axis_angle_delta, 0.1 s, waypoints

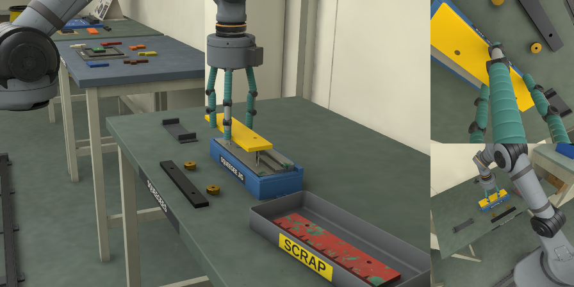R 627 39 111, 0 1 -100, -100 0 0, 77. Base. Camera 181 -938 467, 36 86 -35, 92 -39 0

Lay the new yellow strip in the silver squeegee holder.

position: 0.0 -1.1 -1.2; rotation: -0.98 0.05 0.19 0.3; gripper: 6.8
base: 0.0 -0.1 0.0
